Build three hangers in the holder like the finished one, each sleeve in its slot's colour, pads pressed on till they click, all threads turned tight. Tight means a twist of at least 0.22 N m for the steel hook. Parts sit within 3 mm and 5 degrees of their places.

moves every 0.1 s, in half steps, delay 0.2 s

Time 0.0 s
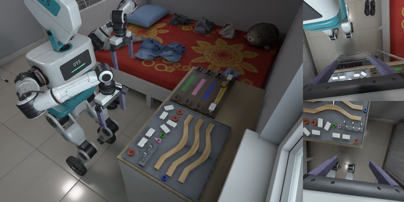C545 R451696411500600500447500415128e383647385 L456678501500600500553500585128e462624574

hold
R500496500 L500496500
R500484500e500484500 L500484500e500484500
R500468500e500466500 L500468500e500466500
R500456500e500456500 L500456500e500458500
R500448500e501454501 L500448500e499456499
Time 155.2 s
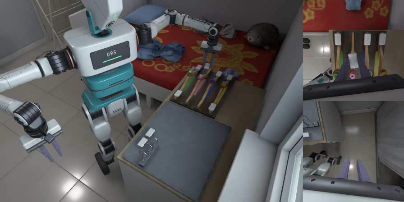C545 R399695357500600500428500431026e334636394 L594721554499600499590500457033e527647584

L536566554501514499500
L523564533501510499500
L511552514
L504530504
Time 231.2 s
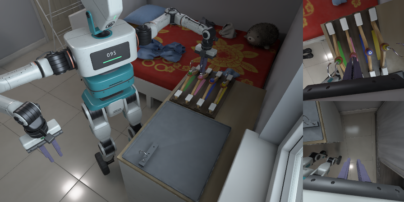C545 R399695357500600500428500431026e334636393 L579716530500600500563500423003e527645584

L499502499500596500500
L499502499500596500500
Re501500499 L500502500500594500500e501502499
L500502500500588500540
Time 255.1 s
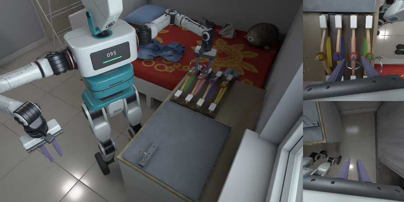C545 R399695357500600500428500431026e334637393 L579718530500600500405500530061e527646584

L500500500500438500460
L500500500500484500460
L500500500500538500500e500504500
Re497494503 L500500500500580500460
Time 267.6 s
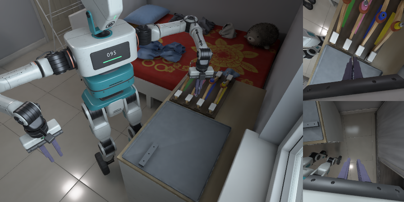C545 R399695357500600500428500431026e334636394 L566718481500600499600500504003e553645555

L569488583501524499500
L568488579501524499500
Re501500499 L561488572501522499500e483504522
L552490563501518499500e487504515
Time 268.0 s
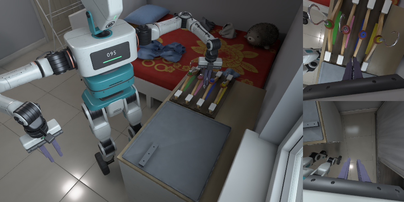C545 R399695357500600500428500431026e334636394 L583715502500600499599500483003e545644568

L540492548501514499500e493502510
L528496535501510499500e496500504
L519496523501506499500e497500503
L512498513500504500500e499500501
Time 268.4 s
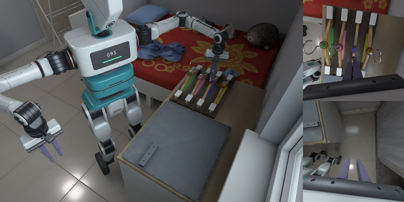C545 R399695357500600500428500431026e334636394 L593713515500600500596500471003e543644570

L506500506e500500500
L501500501e500500500
Le501500501
hold
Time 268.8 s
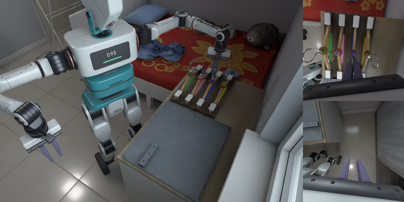C545 R399695357500600500428500431026e334636394 L595712517500600500595500468003e543644571

L501500501
L503506509
L504510513
L503512509
L501510504
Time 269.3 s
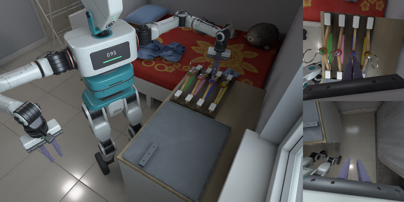C545 R399695357500600500428500431026e334636394 L596713518500600500595500468003e543644571

L501510501
L500508500
L499508499
L500508500
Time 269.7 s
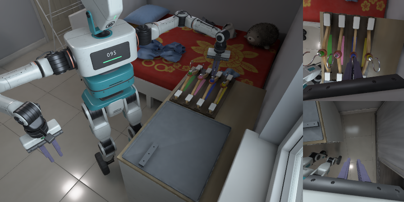C545 R399695357500600500428500431026e334636394 L596716519500600500595500469003e542644571

hold
hold
L500504500500540500500
L500504500500580500500
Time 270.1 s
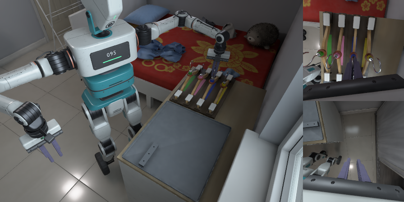C545 R399695357500600500428500431026e334636394 L596716519500600500595500469003e542644571

L500504500500592500500
L500504500500592500500
Re501500499 L500504500500592500500e499506501
L500502500500594500500
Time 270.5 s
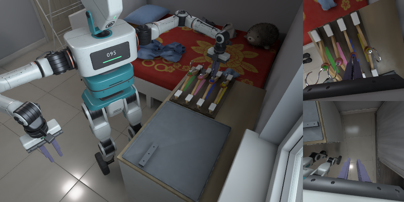C545 R399695357500600500428500431026e334636394 L596716519500600500557500418003e542644571

L501502499500594500500
L501502499500592500500
L500502500499592499500
L500502500499586499540
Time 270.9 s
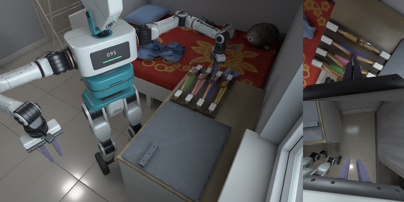C545 R399695357500600500428500431026e334636393 L596716519499600500490500401003e543644571

L501502499500556500540
L501502499500522500540
L501502499499504499540
L500502500499500499540
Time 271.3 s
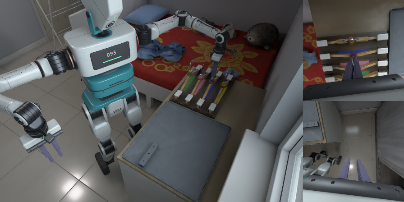C545 R399695357500600500428500431026e334636394 L596716520500600500449500414003e542644571

L500500500500500500533
hold
hold
hold
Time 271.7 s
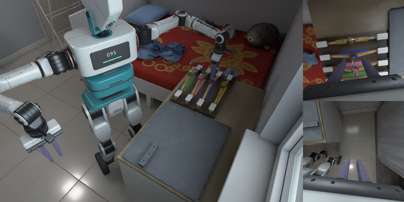C545 R399695357500600500428500431026e334636394 L596717519500600500449500414062e542644571

L499500501500454500500e500504503
L500500500500410500500
L500500500500396500500
L500500500500396500500
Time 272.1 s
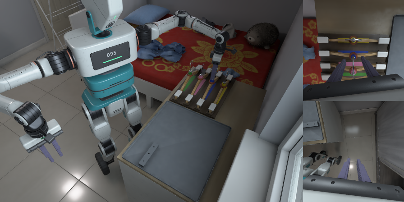C545 R399695357500600500428500431026e334636394 L596717519500600500480500402062e542644571

Re501500499 L500500500500396500500e500506500
L500500500500394500500
L500500500500394500500
L500500500500396500500
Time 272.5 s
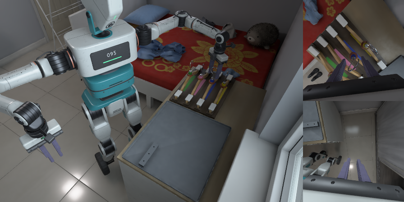C545 R399695357500600500428500431026e334636393 L596717519500600500548500413062e542644571

L500500500500396500500
L500500500500396500500
Re501500499 L500500500500394500500e500504500
L500500500499394501500
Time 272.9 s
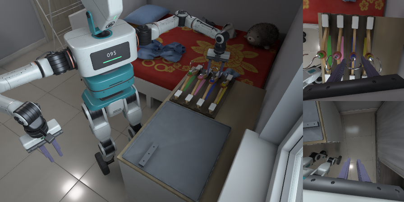C545 R399695357500600500428500431026e334636393 L596717519500600500599500484062e542644571

L500500500499396501500
L500500500500396500500
L500500500500394500500
Re501500499 L500500500500394500500e500504500
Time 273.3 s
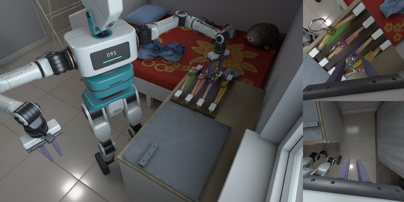C545 R399695357500600500428500431026e334636393 L596717519500600500579500561062e542644571

L500500500500396500500
L500500500500396500500
L500500500499396501500
L499500499499396501500
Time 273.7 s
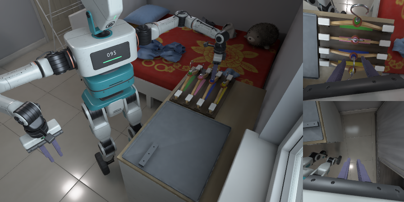C545 R399695357500600500428500431026e334636393 L596717519500600500521500598062e542644571

Re501500499 L500500500500394500500e500504500
L500500500500394500500
L500500500500396500500
L500500500500396500500
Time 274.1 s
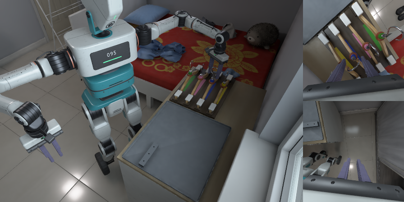C545 R399695357500600500428500431026e334636393 L596717519500600500435500576062e542644571

L501500499500394500500
L500500500500394500500e501504501
Re499496501 L500500500500396500500
L500500500499404499460
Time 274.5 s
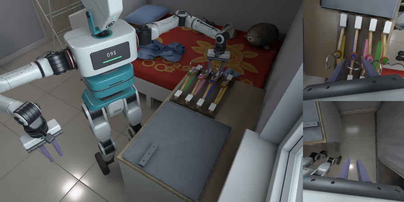C545 R399695357500600500428500431026e334636393 L596717519500600500401500516062e542644571

L500500500499438499460e500502503
L499500501500482500460
L500500500500540500500
L501500499500584500460
